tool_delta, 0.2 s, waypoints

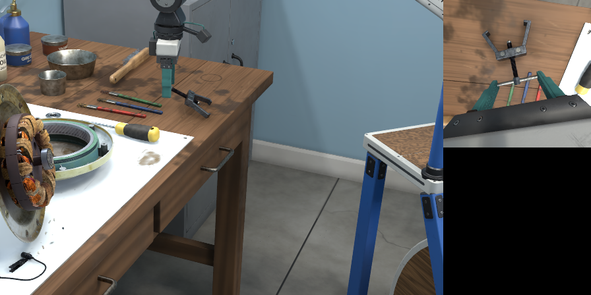R -99 625 1645, 0 100 0, -3 0 -100, 80. Camera 686, 2 43 90, 100 -4 0

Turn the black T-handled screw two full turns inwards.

R551500449500501500497
